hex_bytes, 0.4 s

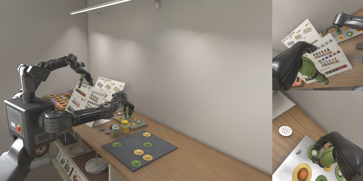R -54 607 1515, 0 100 0, 70 0 72, 27, tips 14 25 125, 24 66 126, 7 66 126, -10 41 62, -21 39 56. L -367 327 1381, 0 100 0, -60 0 -80, 96, tips 15 12 123, 21 -106 124, 4 -106 125, -13 -107 122, -28 -104 102. Base. Camera 645, 1 25 97, 100 -3 0

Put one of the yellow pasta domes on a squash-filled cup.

8007FA669800800800B8E80B80F7FF80080E7FF80080F8008028098197FB800821800800800800800800000800800800800800800800800800800800800800800800800800800
